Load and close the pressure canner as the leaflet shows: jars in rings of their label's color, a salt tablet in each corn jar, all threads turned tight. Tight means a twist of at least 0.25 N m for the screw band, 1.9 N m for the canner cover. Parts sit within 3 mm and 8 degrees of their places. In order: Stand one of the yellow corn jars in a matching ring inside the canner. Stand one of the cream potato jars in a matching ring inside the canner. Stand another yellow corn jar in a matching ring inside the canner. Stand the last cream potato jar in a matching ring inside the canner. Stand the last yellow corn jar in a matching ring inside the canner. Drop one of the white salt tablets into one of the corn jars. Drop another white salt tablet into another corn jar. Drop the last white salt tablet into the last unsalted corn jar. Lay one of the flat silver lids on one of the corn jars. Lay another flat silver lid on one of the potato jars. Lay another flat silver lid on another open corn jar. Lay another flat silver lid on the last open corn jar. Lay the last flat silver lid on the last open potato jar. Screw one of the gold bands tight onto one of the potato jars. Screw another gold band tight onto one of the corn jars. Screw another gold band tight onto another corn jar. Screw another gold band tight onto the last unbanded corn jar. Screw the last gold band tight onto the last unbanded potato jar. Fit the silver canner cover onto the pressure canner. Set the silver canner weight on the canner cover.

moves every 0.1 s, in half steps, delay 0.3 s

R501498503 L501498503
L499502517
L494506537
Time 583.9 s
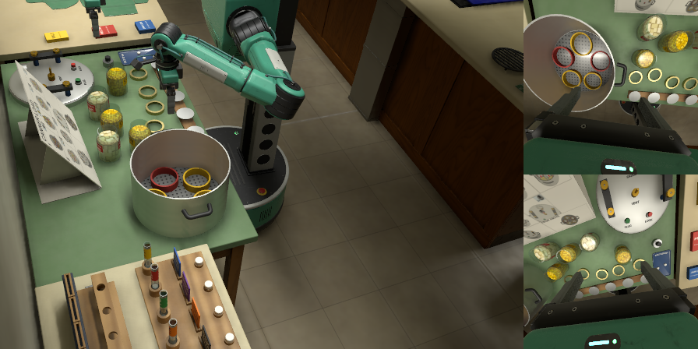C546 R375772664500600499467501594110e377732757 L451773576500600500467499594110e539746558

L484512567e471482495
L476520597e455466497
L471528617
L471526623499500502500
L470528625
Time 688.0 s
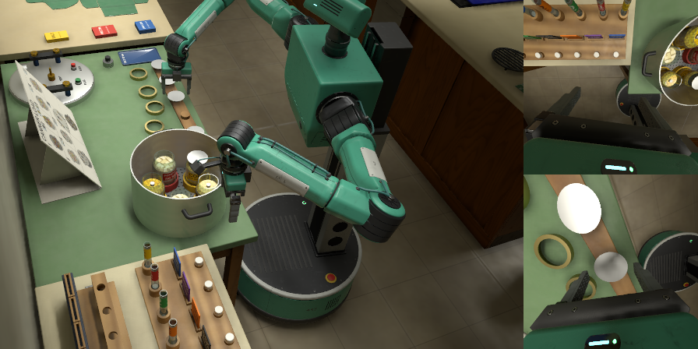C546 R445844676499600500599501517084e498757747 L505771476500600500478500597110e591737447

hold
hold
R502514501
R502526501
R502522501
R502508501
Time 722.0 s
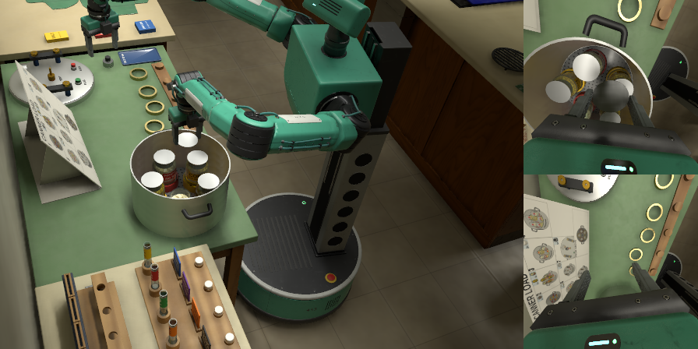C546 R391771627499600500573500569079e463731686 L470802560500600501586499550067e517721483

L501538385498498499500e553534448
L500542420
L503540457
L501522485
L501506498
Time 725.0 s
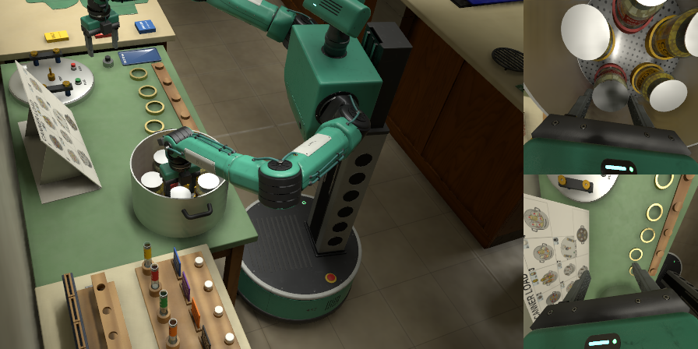C546 R391770627499600500573500569079e463731686 L469820522501600501586499551067e535735463

hold
L505498498
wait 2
L502498501499500502512
hold
L502498501500500500500
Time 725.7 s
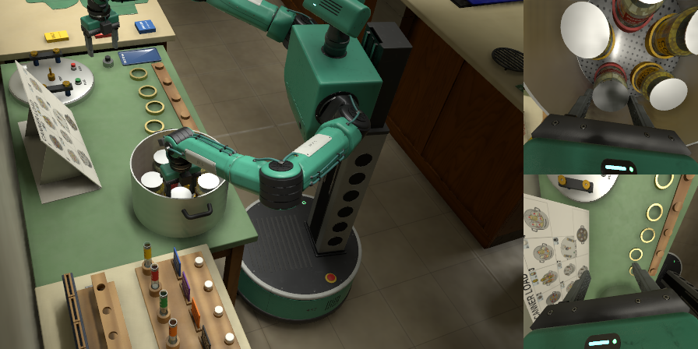C546 R391770627499600500573500569079e463731686 L470820522501600501586499551067e535735462

hold
hold
hold
L501474503500486500500
L499448511500468500500e501472507
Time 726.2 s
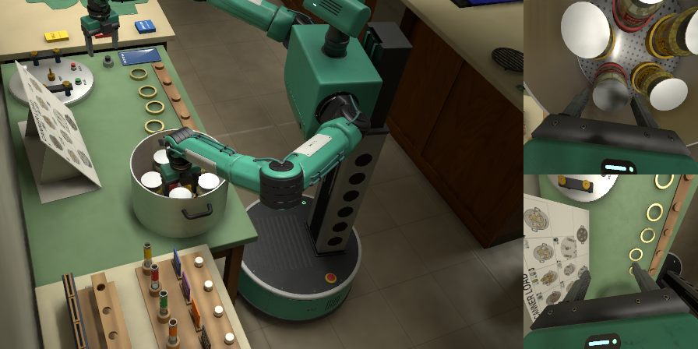C546 R391770627499600500573500569079e463731686 L470820522500600501586499551079e535735462

L494422537500444500500e487454523
L485412568500422500511e466444544
L475432599500418500500e441448565
L472462620500424500500e424458581
L471484628500434500500e417470591
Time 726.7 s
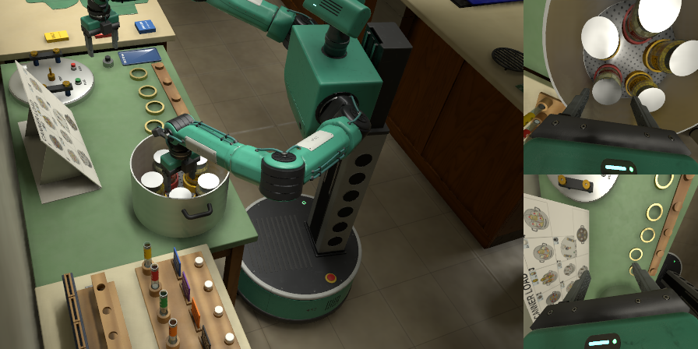C546 R391770627499600500573500569079e463731686 L469808527500600501567499575079e535730464

L472494630500440500500e421478598
L473498629502440501500e426482605
L473496629502436501500e434484608
L473492629502430501500e440484613
L473494629501428503500e446490618
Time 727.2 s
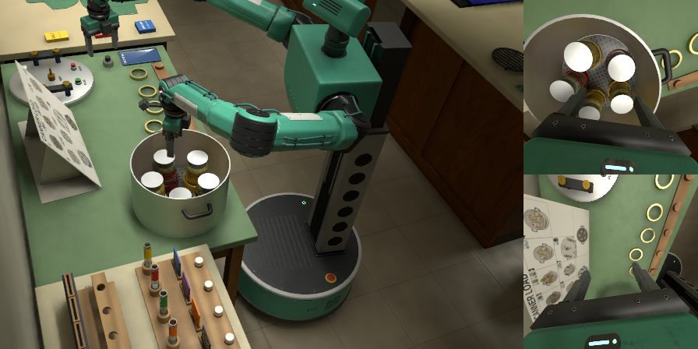C546 R391771627500600500573500569079e463731686 L461801559501600500508500600090e516718486

L473506627499428502500e454500622
L473522622500428500500e457512624
L476550608502424501500e461526615
L480578590501420503500e467538604
L489606561501422503500e469552585
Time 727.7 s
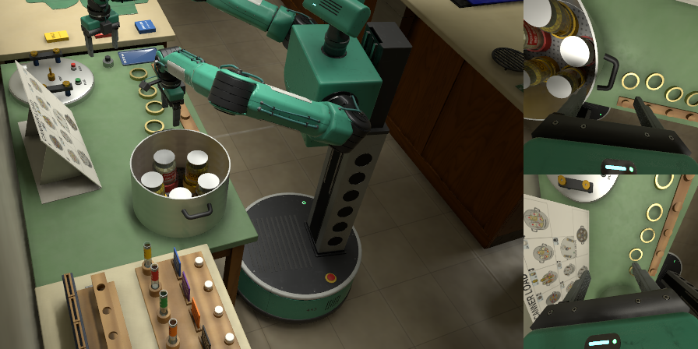C546 R391771628499600500573500569079e463731686 L453801593501600499446501584090e501714517

L495622535501428503500e466580548
L498630513502434501500e465606514
L500628500502442501500e472604509
L502602496499454502500e483578512
L503566499499468502500e490556506
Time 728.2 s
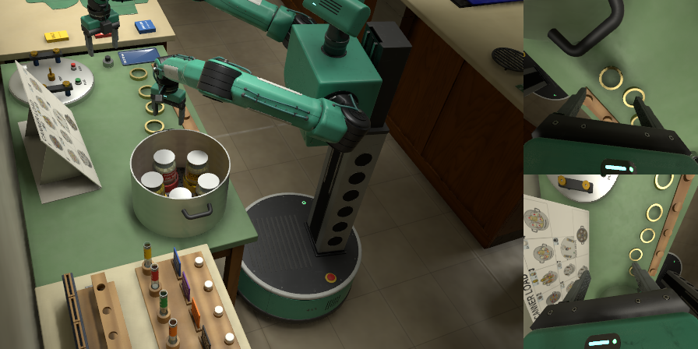C546 R391770628499600500573501569079e463731686 L448826612501600500405501530090e492725542

L504532497502482501500
L504510497502494501500
L502498496
hold
hold
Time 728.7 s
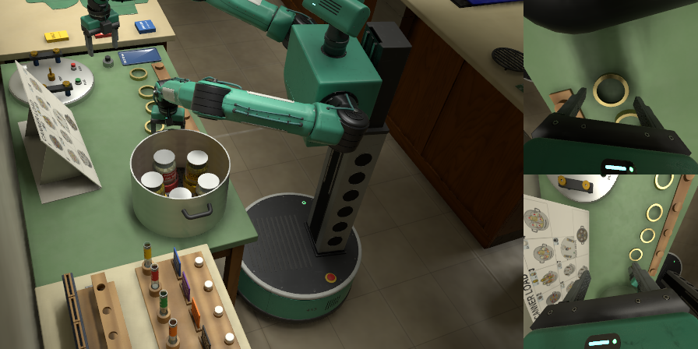C546 R391770628499600500573501569079e463731686 L448846612501600500400501498090e488743543

hold
hold
L504498497
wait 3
L501508498
L502520496
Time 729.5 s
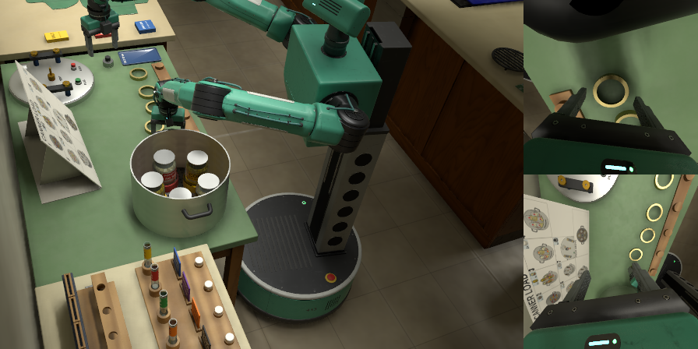C546 R391771628500600500573500569079e463731686 L448846611501600500400501498090e488743543

L504528497
L503526499e496534498
L503516499e496534494
L502506496e498526490
Le498518495
L503498499500500500460
